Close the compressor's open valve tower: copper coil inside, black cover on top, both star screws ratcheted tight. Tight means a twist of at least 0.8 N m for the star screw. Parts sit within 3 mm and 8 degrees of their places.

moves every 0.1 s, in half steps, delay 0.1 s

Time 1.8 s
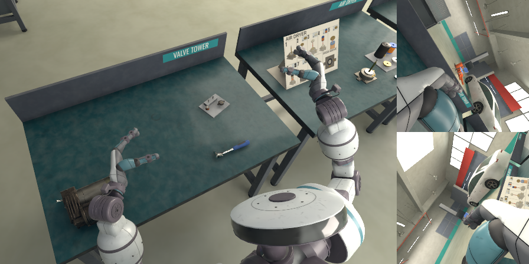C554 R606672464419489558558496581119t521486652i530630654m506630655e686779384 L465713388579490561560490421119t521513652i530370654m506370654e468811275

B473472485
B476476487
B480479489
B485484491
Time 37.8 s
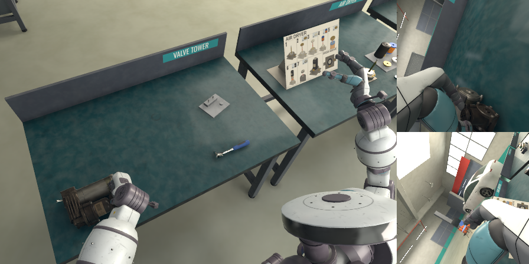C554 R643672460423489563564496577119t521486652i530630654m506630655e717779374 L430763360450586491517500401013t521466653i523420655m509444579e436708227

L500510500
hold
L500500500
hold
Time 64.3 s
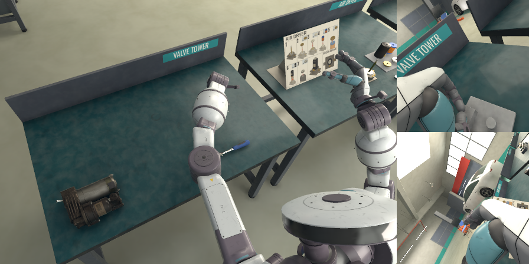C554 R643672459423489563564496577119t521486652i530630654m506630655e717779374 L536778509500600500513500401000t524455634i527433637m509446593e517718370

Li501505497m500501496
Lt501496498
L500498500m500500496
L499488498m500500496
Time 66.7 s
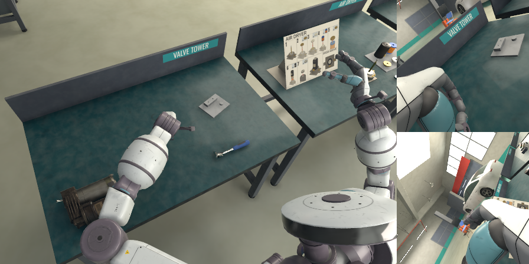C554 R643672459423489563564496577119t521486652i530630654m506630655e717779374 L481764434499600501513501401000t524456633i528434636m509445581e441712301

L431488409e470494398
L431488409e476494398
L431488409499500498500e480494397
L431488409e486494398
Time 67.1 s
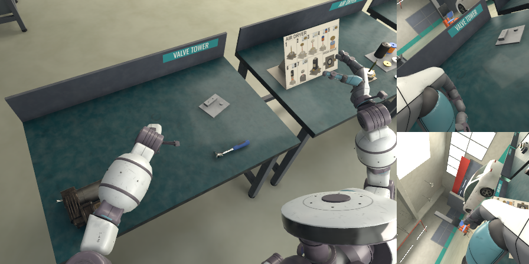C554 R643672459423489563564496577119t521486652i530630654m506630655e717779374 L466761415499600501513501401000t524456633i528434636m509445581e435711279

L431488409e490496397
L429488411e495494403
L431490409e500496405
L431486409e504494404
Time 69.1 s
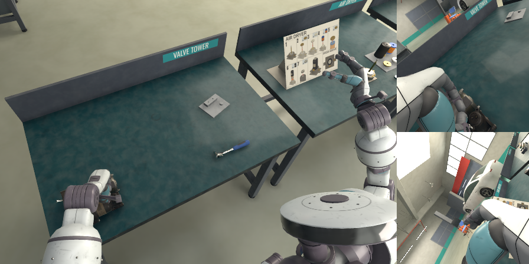C554 R643672460423489563564496577119t521486652i530630654m506630655e718779375 L427756361503600498514498401000t524456633i528434636m509445581e437711223

L513522513
L504524505500500497500
L500518500
hold
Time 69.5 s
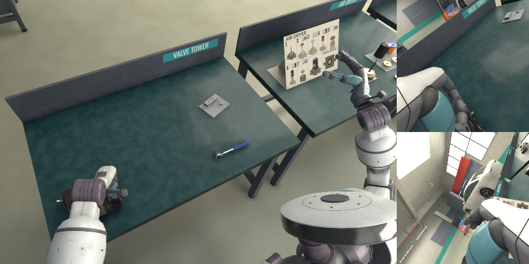C554 R643672459423489563564496577119t521486652i530630654m506630655e718779375 L431759364505600496514496401000t524456633i528434636m509445581e436712227

L500502500
hold
hold
hold
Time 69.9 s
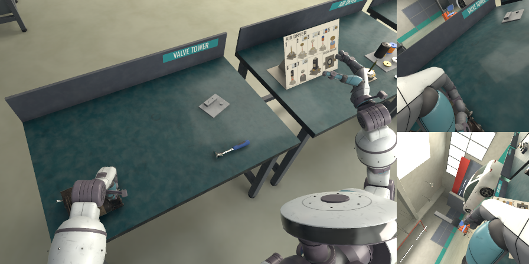C554 R643672460423489563564496577119t521486652i530630654m506630655e718779375 L431760365506600497514496401000t524456633i528434636m509445581e436712227

L500502500
L500504500
L500504500
L500504500
L500504500
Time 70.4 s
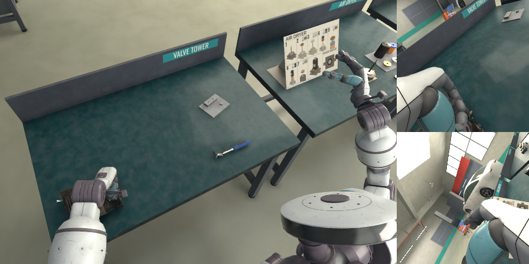C554 R643672460423489563564496577119t521486652i530630654m506630655e718779375 L431761365506600497514496401000t524456633i528434636m509445581e436713227

L502504499
L502504499
L500506500
hold
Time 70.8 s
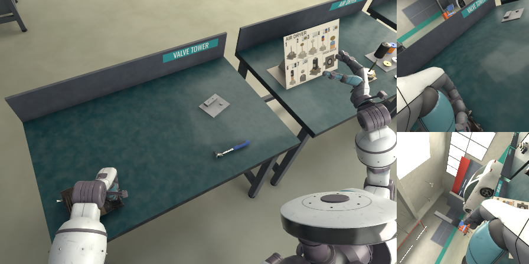C554 R643672459423489563564496577119t521486652i530630654m506630655e718779375 L431762364506600497514496401000t524456633i528434636m509445581e436713227

L500504500
L500500500
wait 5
Lt500497499i500502499
Lt500499500i500501500
Lt500501500i500499500
hold
Lt500502500i500498500
Lt500504500i499493500m500501504
Lt500507500i499490500m500500507
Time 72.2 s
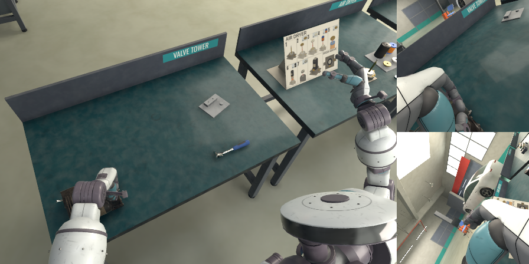C554 R643672460423489563564496577119t521486652i530630654m506630655e718779375 L431762364506600497514496401000t524457634i528433636m509445581e436713227

Lt500507500i499490500m500501509
Lt500504500m500500507
Lt500501500m500500505
Lt500499500
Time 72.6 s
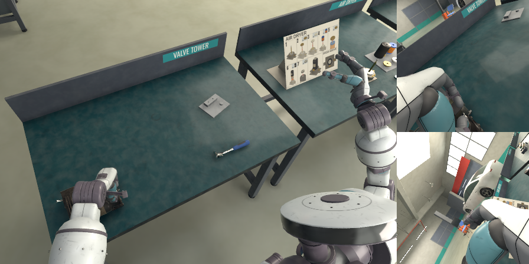C554 R643672460423489563564496577119t521486652i530630654m506630655e718779375 L431762364506600497514496401009t524464633i526422636m509446590e436713227

Lt500498500
Lm500500501
hold
L500496500
L500484500
L497472500501500502500
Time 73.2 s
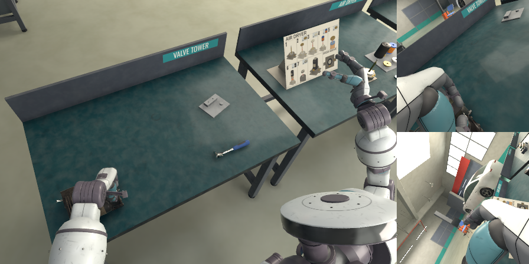C554 R643672460423489563564496577119t521486652i530630654m506630655e718779375 L431762364506600497514496401008t524462633i526422636m509446593e436713227

L490462498502500506500
L486460496504500507500
L486466496504500507500
L487476497502500506500
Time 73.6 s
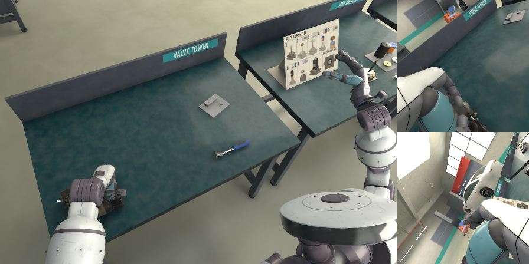C554 R643672460423489563564496577119t521486652i530630654m506630655e718779375 L429755364502600498514498401008t524462633i526422636m509446593e436712226

L494488499503500503500
hold
hold
hold
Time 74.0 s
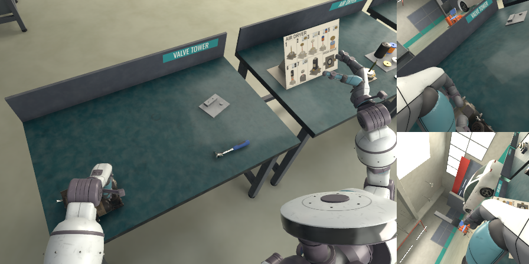C554 R643672459423489563564496577119t521486652i530630654m506630655e718779375 L427752364500600500514500401008t524462633i526422636m509446593e437711225

Lt502499500i499497501
Lt524488503i498479508m499500514
Lt549467496i500447510m497474549
Lt557447481i508416491m496414559
Lt537434464i508425477m498373523
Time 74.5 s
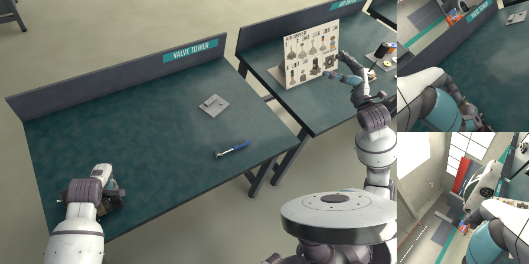C554 R643672459423489563564496577119t521486652i530630654m506630655e718779375 L427752364500600500514500401012t559444636i525387647m507438626e437711225

Lt502437459i511454475m500394490
Lt488459471i507484486
Lt491483486i504497497m501487490
Lt498503502i495520518m500517511
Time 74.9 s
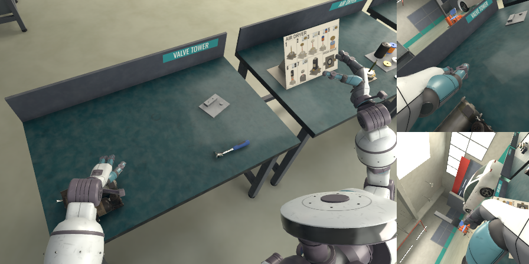C554 R643672460423489563564496577119t521486652i530630654m506630655e718779375 L427752364500600500514500401034t577375593i537325622m506318633e437711226

Lt496524514i488559535m499570522
Lt483541517i490599532m501616491
Lt466553508i495596514m503605451
Lt463547496i500561499m503559444
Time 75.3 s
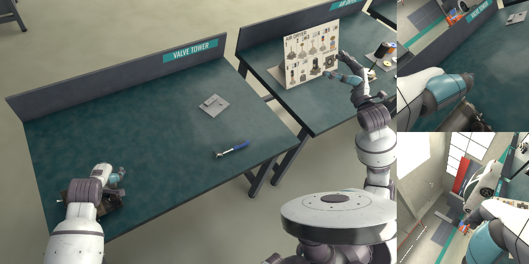C554 R643672460423489563564496577119t521486652i530630654m506630655e718779375 L427752364500600500514500401000t566403608i525398659m506412646e437711226

Lt472532492m502516466
Lt486516496i501507498m501504490
Lt489507493m500501493
L493500498500502500500t494502496i500502499m500500495
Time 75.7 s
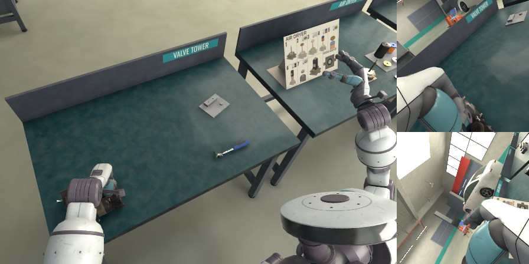C554 R643672459423489563564496577119t521486652i530630654m506630655e718779375 L427752364500600500514500401000t534444605i525437655m509446597e437711225

L478500495503510500500i500503499
L457500491506518501500t499499498
L433500488509526498500t499499498
L418500485512532498500
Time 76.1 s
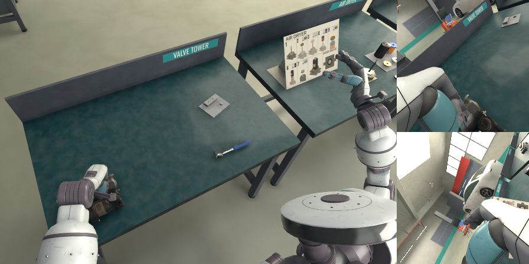C554 R643672459423489563564496577119t521486652i530630654m506630655e718779375 L421752363500600503505503400000t531447601i526440654m508446593e437712225

L411502483513534497500e498502507
L412502484512534498500
L419502486510532500500
L431508489508526501500
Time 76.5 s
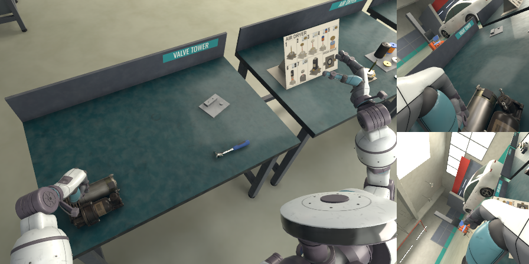C554 R643672459423489563564496577119t521486652i530630654m506630655e718779375 L403752360503599511480512403000t530446600i526440654m508446593e436713226

L446514490506518501500
L457516491503512500500
L464518494503508500500
L467520494503508500500
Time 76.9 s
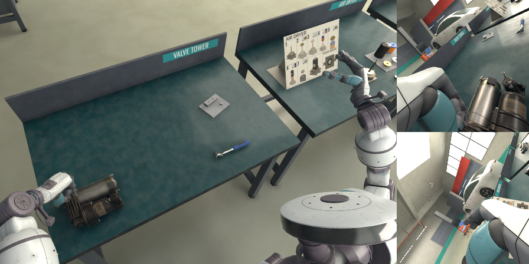C554 R643672459423489563564496577119t521486652i530630654m506630655e718779375 L392755358506599515468516407000t530446600i526440654m508446593e435716232

L468518495503508500500
L473516496
hold
hold
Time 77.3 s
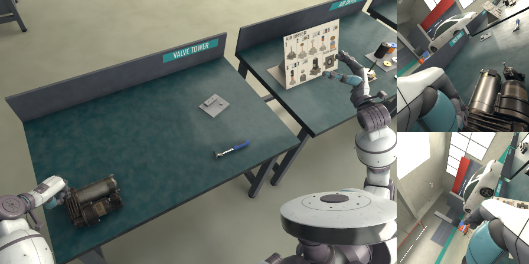C554 R643672460423489563564496577119t521486652i530630654m506630655e718779375 L385758357507598517464518408000t530446600i526440654m508446593e435718236

hold
L500500500
hold
L500506500
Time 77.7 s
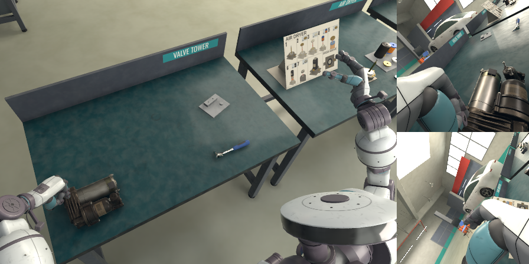C554 R643672459423489563564496577119t521486652i530630654m506630655e718779375 L386758357506598516464517408000t530446600i526440654m508446593e434718236

L499510498
L499514498
L497514500
L497514500
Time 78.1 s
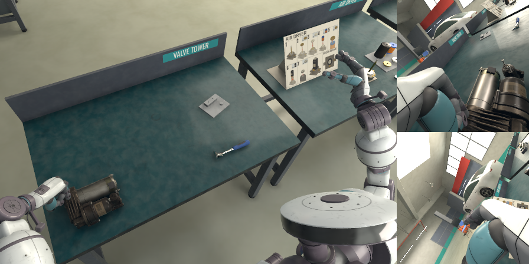C554 R643672459423489563564496577119t521486652i530630654m506630655e718779375 L385761356506598516464517408000t530446600i526440654m508446593e435718236

L497512500
L499514498
L497518497
L496522498
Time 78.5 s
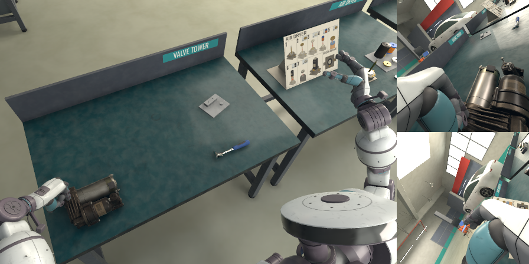C554 R644672459423489563564496577119t521486652i530630654m506630655e718779375 L385762356506598517464518408000t530446600i526440654m508446593e435719236

L496528498
hold
hold
Li500501500
hold
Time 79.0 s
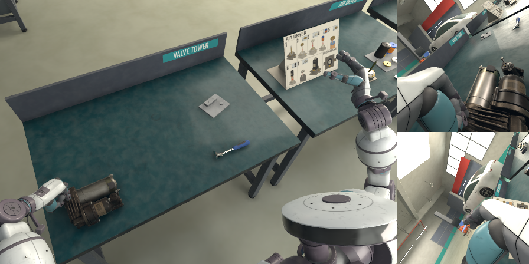C554 R644672459423489563564496577119t521486652i530630654m506630655e718779375 L385762356507598518464519408000t530446600i526439654m508446593e435720236

hold
L496530498i500502499
Ri501500500m501500500 Lt500499500
Ri503500500m502500500
Rm503500500 Li500501500
Ri503501500 Li500500501
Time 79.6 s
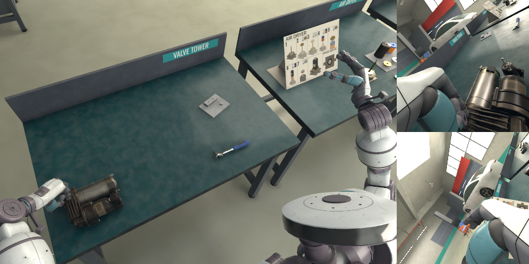C554 R644672459423489563564496577119t521486652i532629654m507630655e718779375 L385762356507598518465519408000t530445600i526439654m508446593e435720236

Li500501500
Li501504499
hold
hold
L497532500i501504499
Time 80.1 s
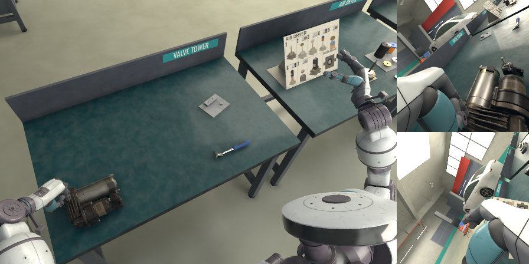C554 R644672459423489563564496577119t521486652i534630653m509630655e718779375 L385762356507598518465519408000t530445600i526439654m508446593e435720236

R491500502500500497500 L496534498i500504499
R487500506503500495500 L496536498496502501500
R481502508504500492500e495500504 L496538498
R476502509504500489500e494500508
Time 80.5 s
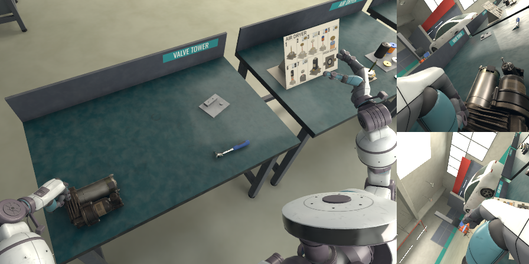C554 R643672459423489563564494577119t521486652i534630654m509630655e718779375 L385762356507598518464519409000t530446600i526440654m508446593e435720236

R472500510507500486500e496498508
R469502513507498484500e498496510 L495540497
R465504514509498480500e496496511
R460504515512500477500e495496512
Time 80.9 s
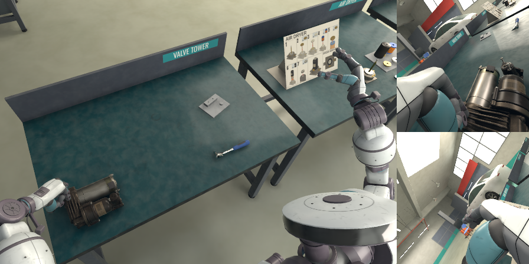C554 R639673461422494562562485577119t521486652i534630654m509630655e717778377 L385762356507598518464519409000t530446600i526440654m508446593e435720237

R453504515514500476500e493494514
R449506516514498473500e491496515
R446508519516498469500e491494518
R441510517517500468500e492492519
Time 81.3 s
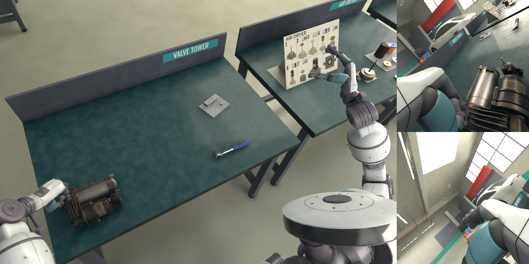C554 R631674464421502562558466574119t521486652i534630654m509630655e716777379 L385762356507598518464519409000t530446600i526440654m508446593e435720236

R437512518519500464500e492490519
R434514518522500461500e490490519
R430516516524500460500e490490519
R427520516527500457500e490492519
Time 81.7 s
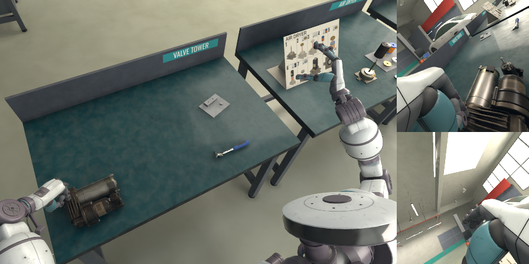C554 R619676467424513563546442567119t521486652i534630654m509630655e714775384 L385762356507598518464519409000t530446600i526440654m508446593e435720236

R423524517529502453500e491488520
R420528516530502452500e491486523
R419530512532502451500e491486523
R418534510535502448500e492486522
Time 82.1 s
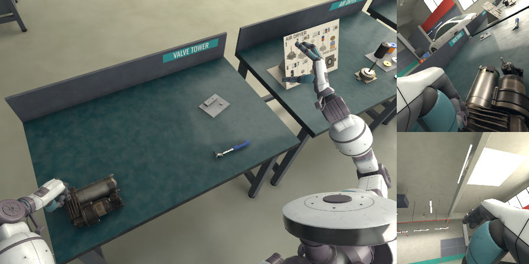C554 R605681470431524569523417552119t521486652i534630654m509630655e712772389 L385762356507598518464519409000t530446600i526440654m508446593e435720236

R415538510538502446500e492482522
R414542508542502445500e494482521
R413548504544500443500e494482521
R413554501546500442500e495480519
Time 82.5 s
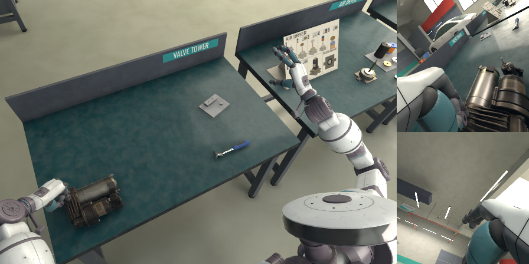C554 R589689472444527578488404525119t521486652i534630654m509630655e710769394 L385762356507598518464519409000t530446600i526440654m508446593e435720236

R415556500550502441500e494478521
R417560496554500440500e496474521 Li501503499
R418568492556498439500e498474520
R420572488559498439500e500472518
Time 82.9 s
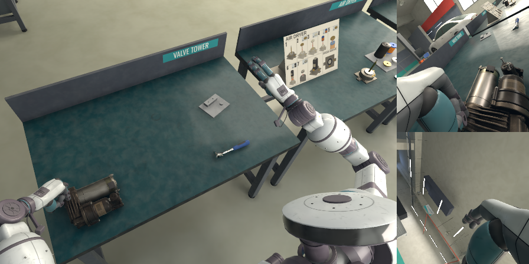C554 R573700472456517588448415491119t521486652i534630654m509630655e708765398 L385762356507598518464519409000t530446600i526439654m508446593e435720236

R422576484561496439500e498470520 Li501505498
R424578480566494441500e498468520
R426576473571492442500e496466521 Li500504498
R427568464578488444500e496464524
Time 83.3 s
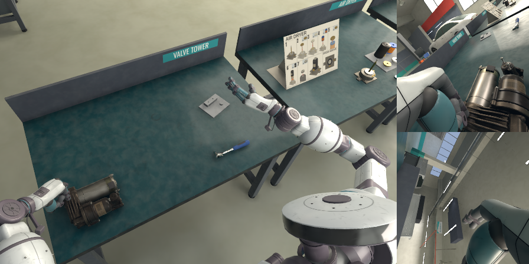C554 R557714468458493591420457459119t521486652i534630654m509630655e707760402 L385762356507598518464519409000t530446600i526440654m508446593e435720237

R429562457581482447500 Li500502499
R432556452582478451500
R439550451580476455500 Li500501499
R447548448576476461500
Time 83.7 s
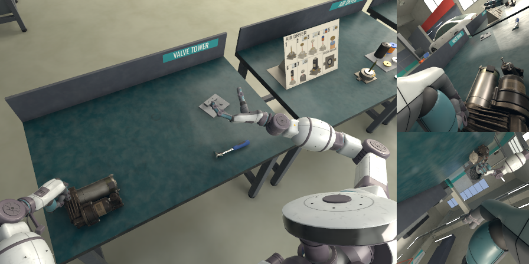C554 R543725458441461571419519444119t521486652i534630654m509630655e705754407 L385762356507598518464519409000t530446600i526440653m508446593e435720237

R453544446575474465500 Li500500499
R457544442573472466500e485460525 Li500500499
R463542440571470467500e487456526 Li500499500
R469540437570468471500e486458524
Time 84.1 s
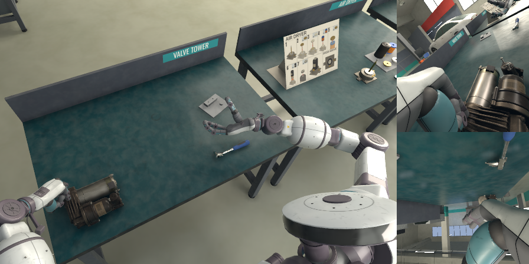C554 R533734444420449532440567456119t521486652i534630654m509630655e702747412 L385762356507598518464519409000t530446600i526440654m508446593e435720236

R475538432567466474500e487462521 Li499498500
R480532431566466477500e484462521
R485532432565466478500e485462520 Li499498500
R491530435563466479500e487464519 Li499497500
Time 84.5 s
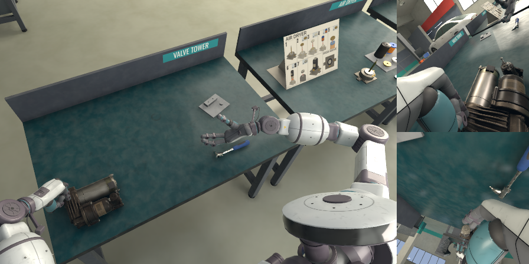C554 R528742428409460487461591486119t521486652i534630654m509630655e699739417 L385762356507598518464519409000t530446600i526439654m508446593e435720236

R496532439562466478500e488464517
R501532445560466479500e490464516 Li499497500
R507534455559468480500e486464514 Li499497500
R511536463557468482500e487466513 Li499496500
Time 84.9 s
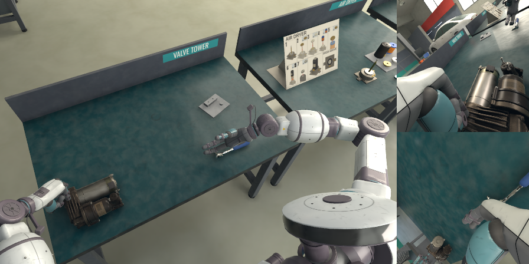C554 R529750413413487452474594523119t521486652i534630654m509630655e696731420 L385762356507598518464519409000t530446600i526439654m508446593e435720236

R514536473556468480500e490462513
R519534482553470480500e486462511
R521534491553472480500e492464509 Li499496501
R524532498552472481500e495468507
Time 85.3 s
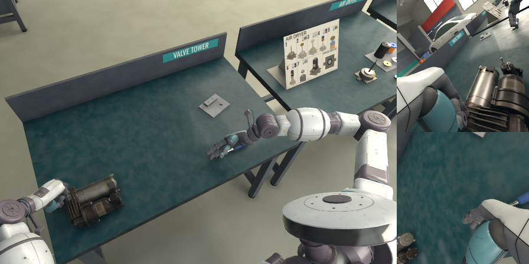C554 R534758405427522435477581554119t521486652i534630654m509630655e694724423 L385762356507598518464519409000t530446600i526439654m508446593e435720236

R527532504549474478500e494466508 Li499495501
R530532514546478478500m497505499e497466505
R531528522545480479500m496507498e493466504
R529524526542480479500m496509498e495468504
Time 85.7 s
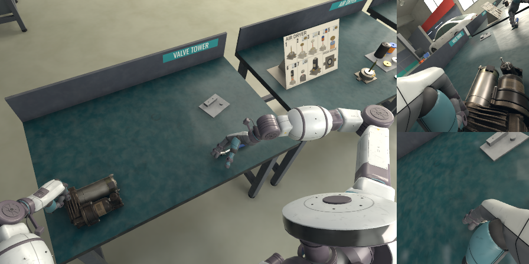C554 R540765405445556438473558577119t521486652i534630654m512625656e693716424 L385762355507598518464520409000t530446600i525437654m508446593e435720236

R528520528539482478500m496508498e495470504
R527514530538484480500m497506499e497470503
R527508530536484481500e496468501
R525502531533486481500e496472501
